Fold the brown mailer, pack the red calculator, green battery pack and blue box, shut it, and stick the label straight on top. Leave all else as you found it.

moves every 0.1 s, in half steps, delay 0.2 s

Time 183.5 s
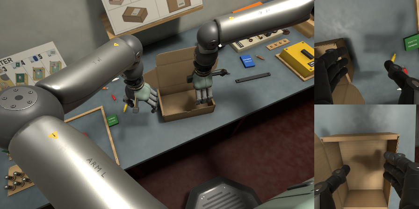C559 R528668359499600501521501402066t500458645i523541647m500542647r477541647e598566353 L468657344497600504400497509071t500545645i523454647m500456647r477454647e445555277

R624492514507450503500 L432498462507570507500e460514433
R609496531504450500500 L433504464501568506500e467524443
R595500549502452499500e587500493 L434504466498564504500e477522455
R578504572498454497500 L433510469495562503500e482524467
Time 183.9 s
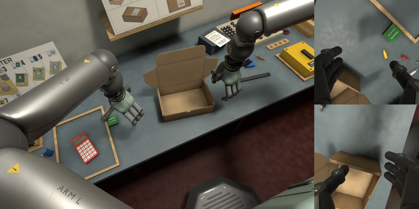C559 R551663360496600506551507414070t500455645i523543647m500543647r477543647e624557355 L453656337495599511419489558093t500556645i523445647m500445647r477445647e436554262

R570508586497454495500 L434512470495564503500e487522475
R563508593500456496500 L437512471494562501500e490518480
R564508592500454496500 L438512468495562503500e492516484
R564506592500454496500e502518503 L438512468495564503500e495510489
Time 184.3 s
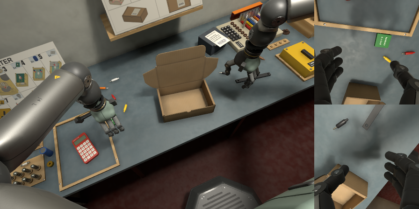C559 R572663376495600504581506442070t500455645i523543647m500543647r477543647e639557353 L436658329498599511463489592095t500557645i523444647m500445647r477444647e431559252

R563506590500454496500e494530506 L438510468495564503500e496512493
R563510590500454496500e482530509 L438510468495562503500e499516503
R562508591500454496500e467530511 L438512468494562501500e500512504
R562508591500456496500e454536513 L437512471495562503500e502514511
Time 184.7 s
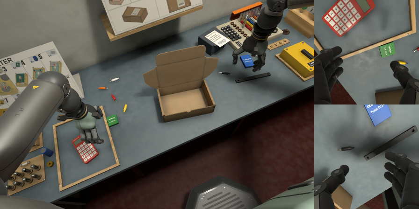C559 R586665397497600501596503473070t500455645i523543647m500543647r477543647e641560353 L421661322501600508510492599095t500557645i523444647m500445647r477444647e429562248

R561508587500456496500e440536514 L437510471495562503500
R541504557501470497500 L439510470495564503500e504508518
R515500521 L441510471495562503500e503518517
R504498500502498499500 L461506475497542502500
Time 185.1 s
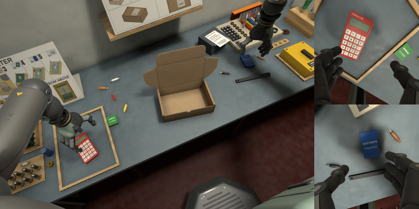C559 R598667415499600499600501502070t500455645i523543647m500543647r477543647e632566355 L409664316501600503549497587095t500557645i523444647m500445647r477444647e429564248

L486500490
R503498498502500499500
L504498500
L503500501t500499500r500501500
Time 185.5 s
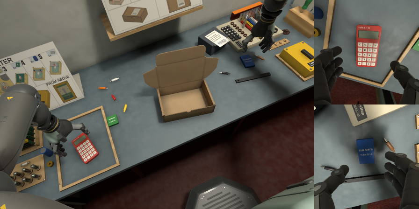C559 R601667420500600500599500512070t500455645i523543647m500543647r477543647e630567356 L398666311500600500577500563095t500557645i523444647m500445647r477444647e429566249

L503522501t500498500r500501500
L503550501t500494500i500501500m500502500r500502500
L501562502t500499500m500501500r500501500
L502560503t500498500r500501500
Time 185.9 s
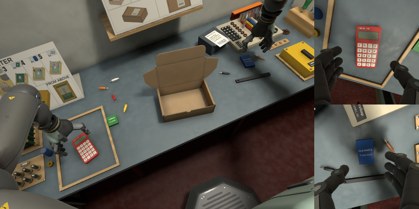C559 R602667420500600500599500512070t500455645i523543647m500543647r477543647e630567356 L398668312500600500577500564094t500556645i523444647m500445647r477445647e430567250

L503548501t500494500i500503500m500503500r500504500
R502500496 L502534499t500502500i500501500m500501500r500501500
L501526497
L502524496m500499500r500498500
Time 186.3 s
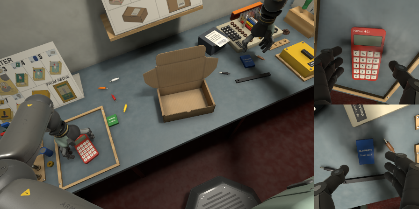C559 R601667420500600500599500512070t500455645i523543647m500543647r477543647e630567356 L398680312500600500577500564091t500554645i523445647m500445647r477446647e431574254

L503514498
hold
L502498499
Lt500498500r500501500
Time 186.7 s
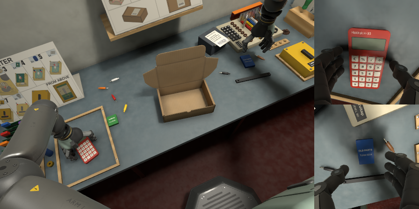C559 R601667420500600500599500512070t500455645i523543647m500543647r477543647e630567356 L398686312500600500577500564091t500555645i523446647m500446647r477446647e431577256

Lt500495500i500503500m500504500r500504500
L503498498t500494500i500504500r500505500
Lt500496500m500504500r500505500
Li500504500m500504500r500505500
Li500504500m500504500r500505500
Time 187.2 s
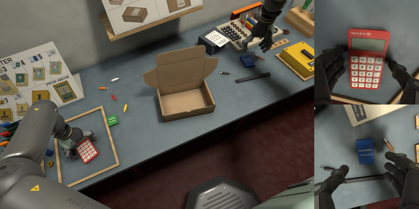C559 R601667420500600500599500512070t500455645i523543647m500543647r477543647e630567356 L398686313500600500577500564086t500553645i523448647m500449647r477449647e431577256

Lt500498500i500504500m500504500r500505500
Lt500497500i500504500m500505500r500505500
Lt500496500i500504500m500505500r500505500
Li500504500m500505500r500505500
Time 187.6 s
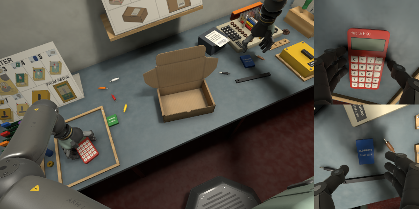C559 R601667420500600500599500512070t500455645i523543647m500543647r477543647e630567356 L398686313500600500577500564080t500551645i523453647m500453647r477455647e431577256

Lt500496500i500504500m500505500r500505500
Li500505500m500505500r500505500
Lt500496500i500505500m500505500r500505500
Li500505500m500505500r500501500
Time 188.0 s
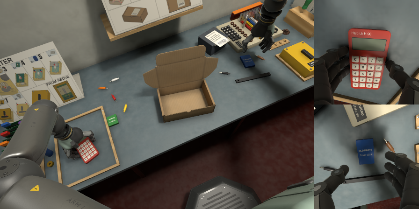C559 R601667420500600500599500512070t500455645i523543647m500543647r477543647e630567356 L398686313500600500577500564071t500547645i523457647m500459647r477460647e431577256

Lt500501500i500505500m500501500
Li500501500r500499500
Lt500493499i500503499m500503499r500504499
Lt500483498i500506499m500508499r500508499
Lt500475496i500511498m500512498r500513498
hold
Lt500476496i500513498m500514498r500514498
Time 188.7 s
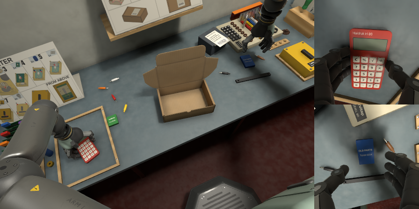C559 R601667420500600500599500512070t500455645i523543647m500543647r477543647e630567356 L398686313500600500577500564066t500546645i523461647m500462647r477462646e431577256

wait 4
L503494498
hold
hold
hold
L501472497
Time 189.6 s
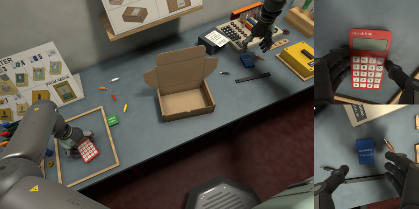C559 R601667420500600500599500512070t500455645i523543647m500543647r477543647e630567356 L398686313500600500577500564064t500544645i523462646m500462646r477463646e431576255

L501444497
L502416499
L508402502500498500500
L533418512500492500500
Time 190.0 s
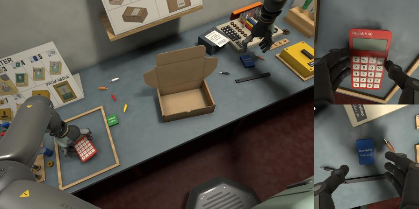C559 R601667420500600500599500512070t500455645i523543647m500543647r477543647e630567356 L398678312500600500577500564064t500544645i523462646m500462646r477463646e430573254

L563444522500484500500
L589470534500478500500
L606488542502472499500e506492517
L616498543504470500500
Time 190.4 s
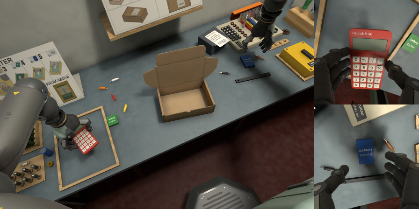C559 R601667420500600500599500512070t500455645i523543647m500543647r477543647e630567356 L407663316499600501571500570064t500544645i523462646m500462646r477463646e429565249

L617496544504470500500
L615496544503470498500
L615494544503470498500
L616496543503470501500
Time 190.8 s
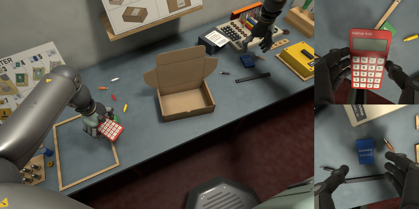C559 R601667420500600500599500512070t500455645i523543647m500543647r477543647e630567356 L432662326499600503554498584064t500544645i523462646m500462646r477463646e431565253

L614496542503472501500e530500564
L614496542504472500500
L611496542503470498500
L610500540501470497500e553492578
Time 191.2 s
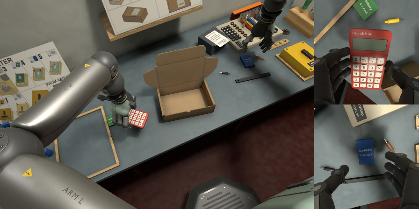C559 R601667420500600500599500512070t500455645i523543647m500543647r477543647e630567356 L457661336498600505534496594064t500544645i523462646m500462646r477463646e436565265

L607502539499472498500e563490581
L603502537497474499500e568500578
L604506534496474498500e575494575
L602504535496474498500e576498568
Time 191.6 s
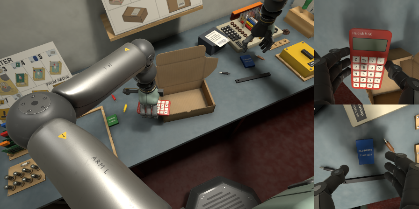C559 R602667420500600500599500512070t500455645i523543647m500543647r477543647e630567356 L481662345498600505513495599064t500544645i523462646m500462646r477463646e446564280

L600502536496474498500e581510565
L602506535496474498500e588506561
L595506531496476498500e587502552
L557502516499486498500
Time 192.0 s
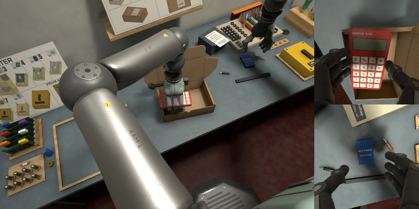C559 R602667420500600500599500512070t500455645i523543647m500543647r477543647e630567356 L504663354499600501492499600064t500544645i523462646m500462646r477463646e463564295

L517498504
hold
hold
hold
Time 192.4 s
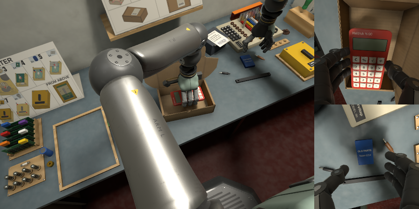C559 R602668420500600500599500512070t500455645i523543647m500543647r477543647e630567356 L515664357500600500484500599064t500544645i523462646m500462646r477463646e474565302

L501498497500500500500
hold
L498498497
hold
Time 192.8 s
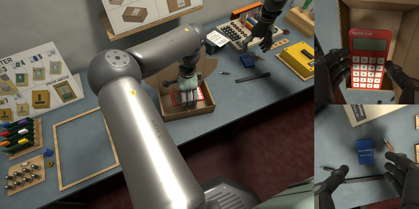C559 R602668420500600500599500512070t500455645i523543647m500543647r477543647e630567356 L514664357500600500484500599064t500544645i523462646m500462646r477463646e474565302

hold
hold
hold
L496520505
L492542514500498500500
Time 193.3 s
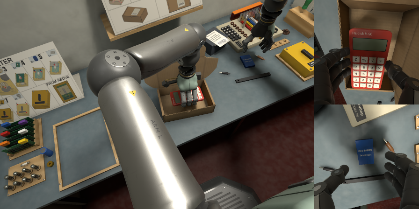C559 R602668420500600500599500512070t500455645i523543647m500543647r477543647e630567356 L514664357500600500484500599064t500544645i523462646m500462646r477463646e474565302

L492554514
L495556508
L498552501
L498546497
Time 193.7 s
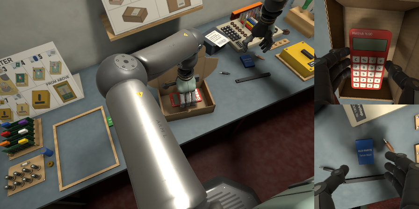C559 R602668420500600500599500512070t500455645i523543647m500543647r477543647e630567356 L513672360500600499483501598064t500544645i523462646m500462646r477463646e477570304

L500536496
L500526496t500482498i500509499m500510499r500510499
L499512498t500494500i500503500m500503500r500503500
Lt500501500i500499500m500499500r500499500
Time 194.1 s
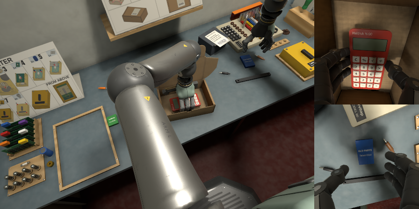C559 R602668420500600500599500512070t500455645i523543647m500543647r477543647e630567356 L513683360500600499483501598064t500544645i523462646m500462646r477463646e479577305

hold
Lt500501500i500499500m500499500r500499500
Li500499500m500499500r500499500
Lt500503500i500497500m500497500r500497500
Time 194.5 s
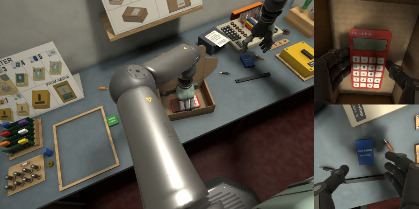C559 R602668420500600500599500512070t500455645i523543647m500543647r477543647e630567356 L513685361500600499483501598068t500546645i523460647m500461647r477461647e479578305

Lt500506500i500492500m500492500r500492500
Lt500508500i500491500m500491500r500491500
Lt500504500i500493500
Lt500501500r500496500
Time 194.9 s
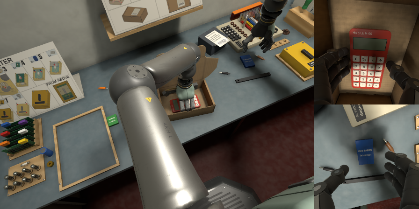C559 R602668420500600500599500512070t500455645i523543647m500543647r477543647e630567356 L513685361500600499483501598073t500548645i523458647m500458647r477458647e479578305

Lt500498500
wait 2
L500490496t500501500i500498500m500498500r500498500
L501480497
L499458498t500501500
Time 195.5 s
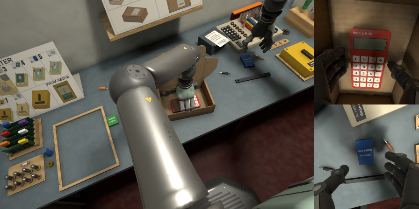C559 R602668420500600500599500512070t500455645i523543647m500543647r477543647e630567356 L513685361500600499483501598082t500551645i523451647m500451647r477451647e479578305

L498436497
L499416487
L491412478t500497500i500502500m500502500r500501500
L455436474503498501500t500498500i500500499m500500499r500499500e455458474
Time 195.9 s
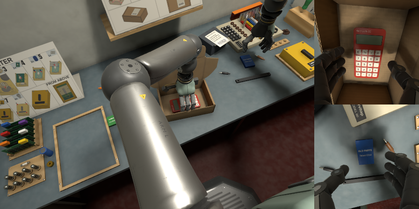C559 R602668420500600500599500512070t500455645i523543647m500543647r477543647e630567356 L513674360500600500483500598084t500552645i523449647m500450647r477450647e477573304

L416466472506494501500t500493500i500503500m500503500r500503500e438470461
L393484472504492500500t500499500i500501500m500501500r500501500
L384492473504492500500r500500499
L381494473506492501500t500493500i500505500m500505500r500504500
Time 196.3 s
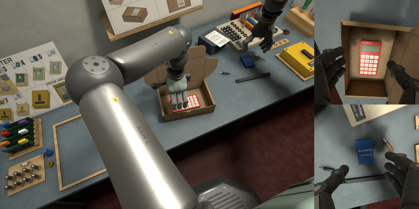C559 R602668420500600500599500512070t500455645i523543647m500543647r477543647e630567356 L504663356499600502481498598081t500550645i523450646m500451646r477450647e466563297

L385496475506490501500t500501500i500502500m500502500r500501500
L389500477503492501500t500499500i500502500m500502500r500502500
L391502481497492499500t500492500i500505500m500505500r500506500
L393504484494492499500t500501500i500500501m500500501r500501500
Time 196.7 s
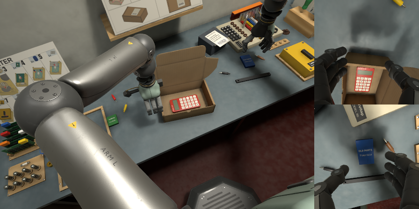C559 R602667420500600500599500512070t500455645i523543647m500543647r477543647e630567356 L478662351499600506474494596074t500546645i523454646m500454646r477453646e450562284

L392508485496492500500i500499500m500499500e490500487
L393510487496492500500i500498500e492506491
L395506488497492499500e496512498
L396508485496492500500
